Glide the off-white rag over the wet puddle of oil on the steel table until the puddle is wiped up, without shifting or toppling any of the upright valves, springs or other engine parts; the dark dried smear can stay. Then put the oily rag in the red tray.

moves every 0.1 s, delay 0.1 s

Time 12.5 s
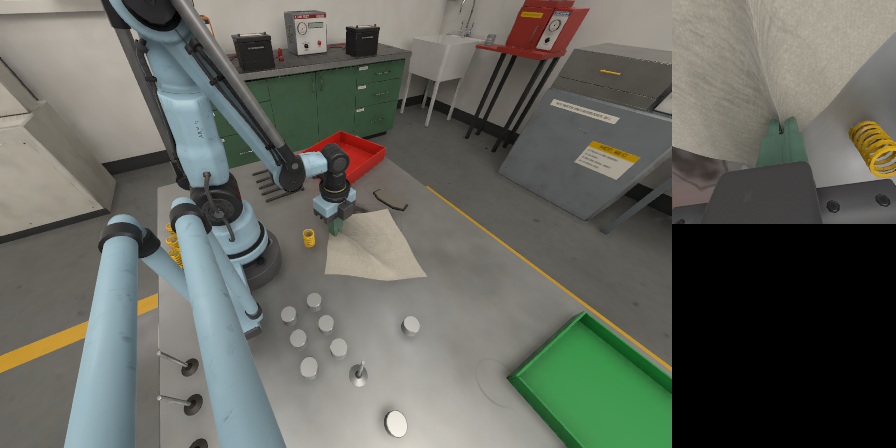C548 R500620348500600500428500431002

R510501481
R517501481
R524501484
R529501487
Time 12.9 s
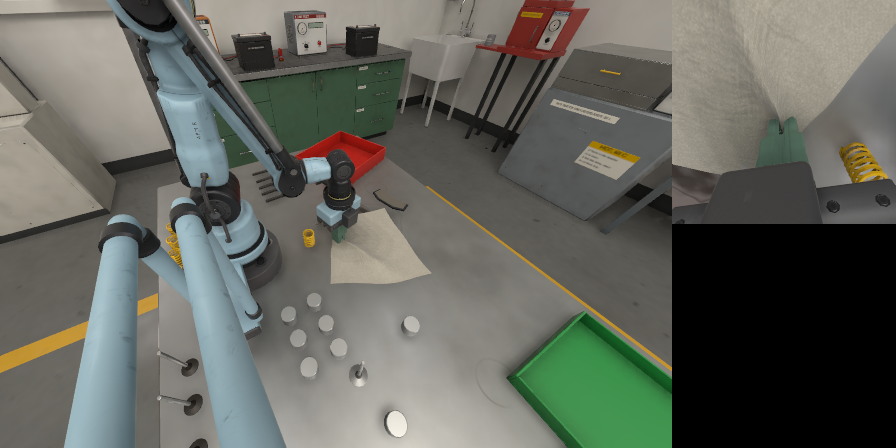C548 R505620342500600500428500431002

R534501488
R537501488
R538501487
R539501487
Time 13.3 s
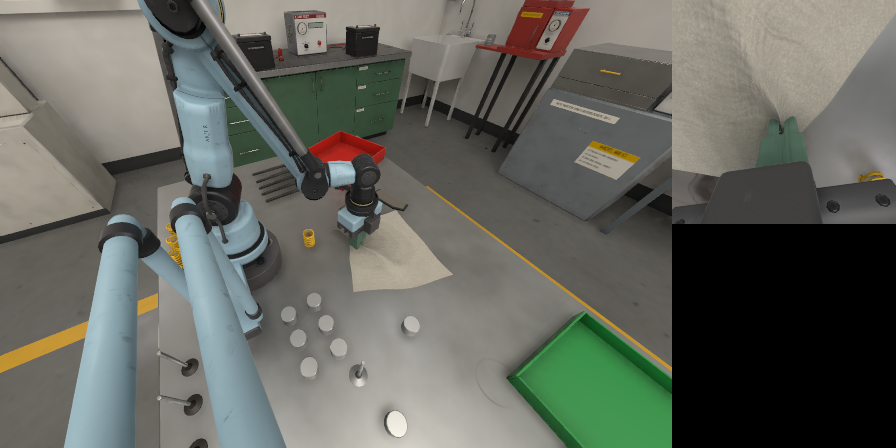C548 R518620338499600500428500431002

R539501487
R537501488
R532501490
R525500492
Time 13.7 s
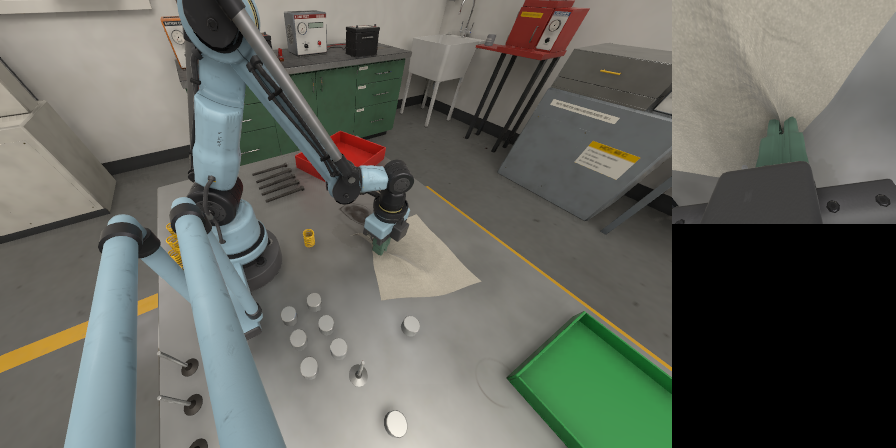C548 R532620333500600500428500431002

R515500495
hold
hold
hold
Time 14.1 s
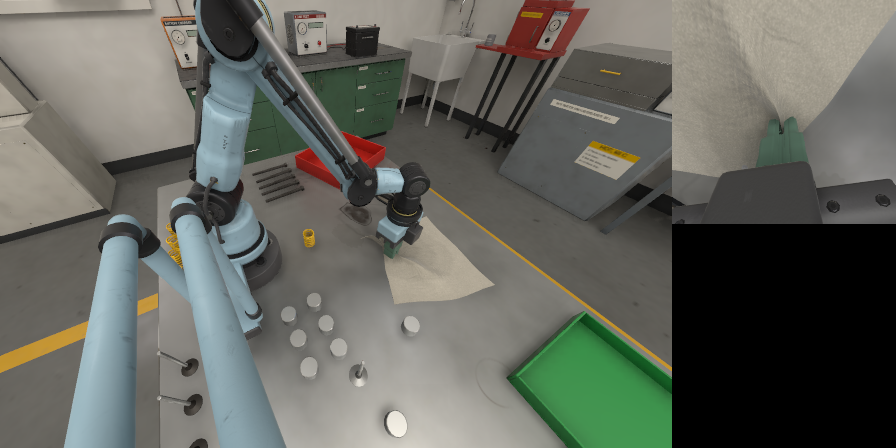C548 R536620332500600500428500431002

R499488503500498500500
R498474507500495500500
R497456511500492500500
R497446514500491500500
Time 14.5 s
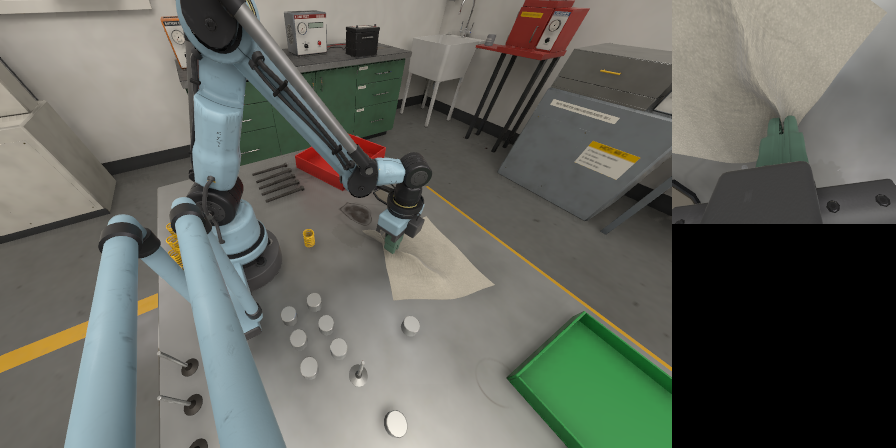C548 R535609334500600500433500426002

R497439515500490500500
R496438516500489500500
R496438517500489500500
R495438518500489500500
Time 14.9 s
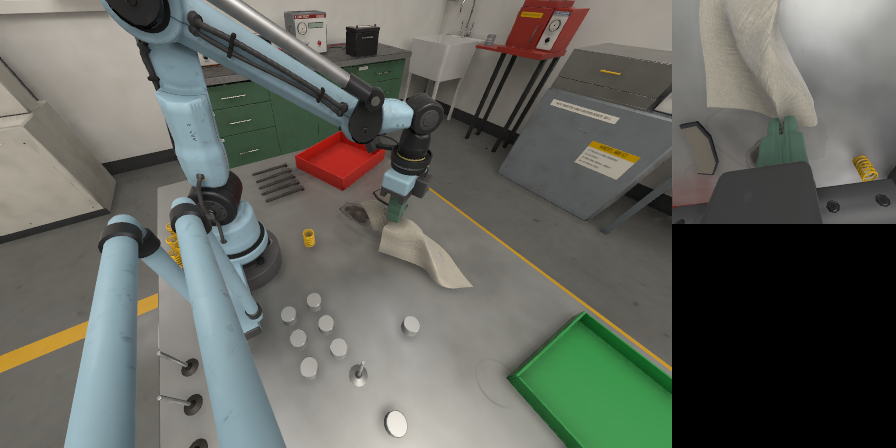C548 R534589340500600500442500419002

R494440522500489500500
R492442527500489500500
R489447534500489500500
R487452540501488500500
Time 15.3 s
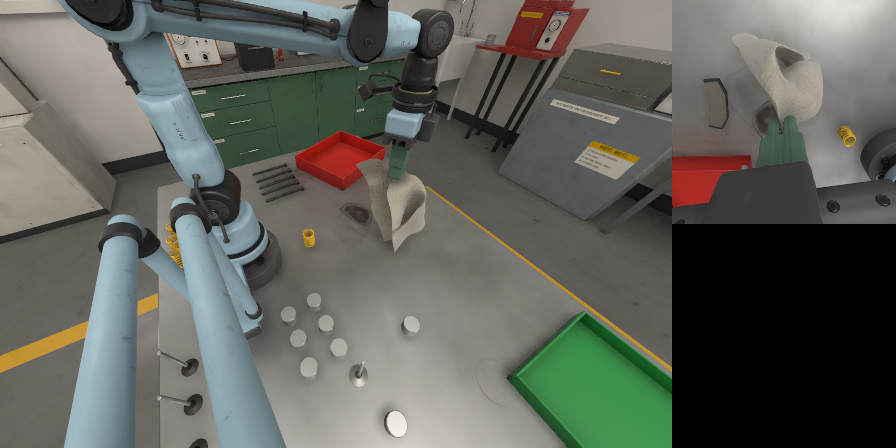C548 R531567349500600499454500411002

R485461544501484500500
R485468546501480500500
R483476548501477500500
R482482551501477500500
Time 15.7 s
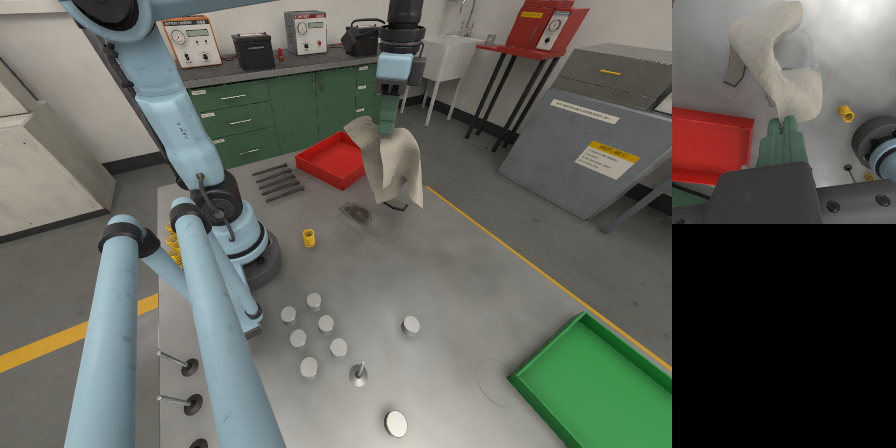C548 R524553369500600500480500402002

R480487554501479499500
R479489557501479499500
R478491559501480500500
R478491560501480500500
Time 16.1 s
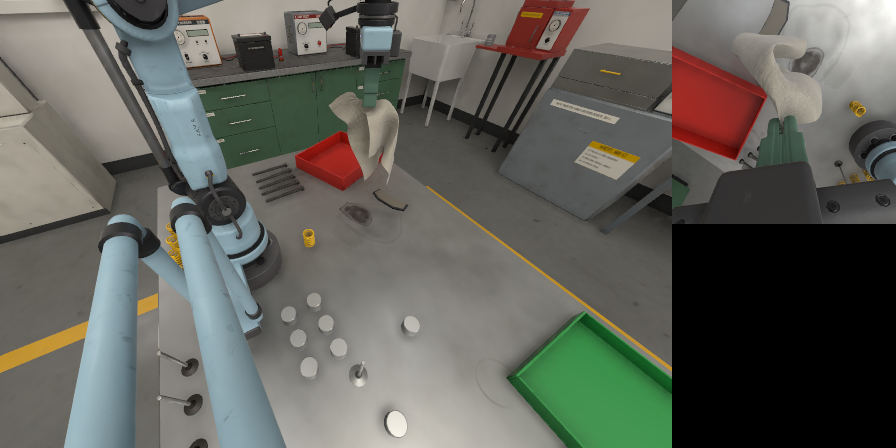C548 R516549390501600501507501400002

R478492560501481500500
R478492560501480499500
R479494559501480499500
R479496557501479500500
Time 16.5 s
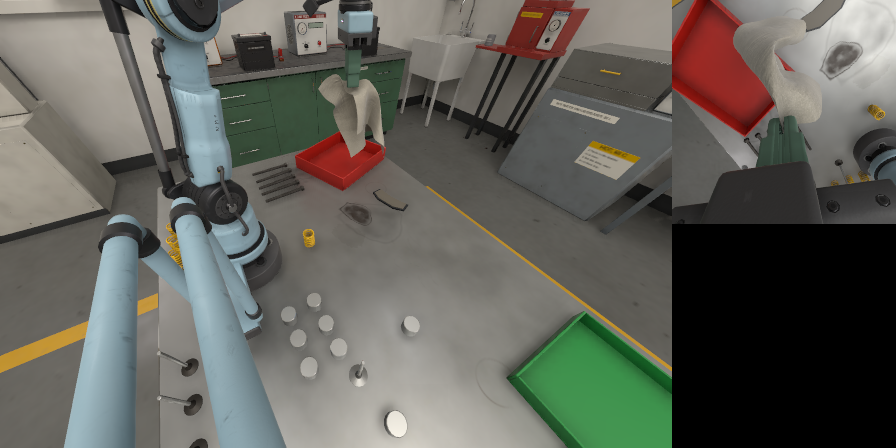C548 R509546410502600501529501404002

R481504552501480500500
R484514544501483500500
R488532534501489500500
R492548525
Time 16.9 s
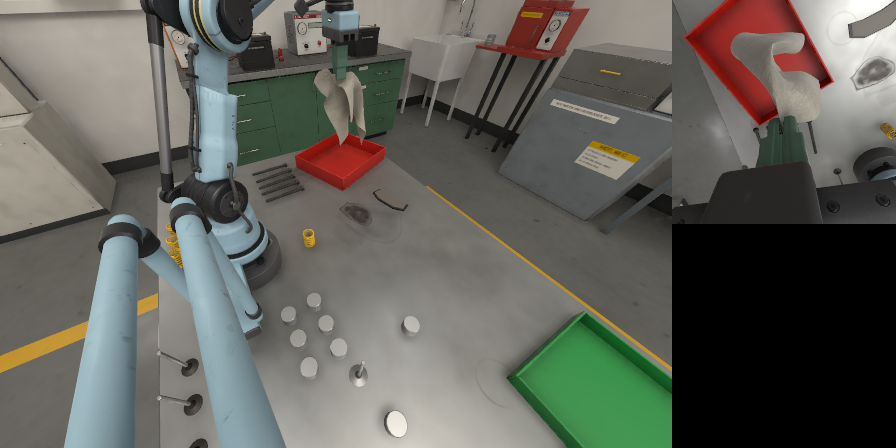C548 R502551427501600502549501413002

R495559514
R498563506499500501500
R500564501
R501564500
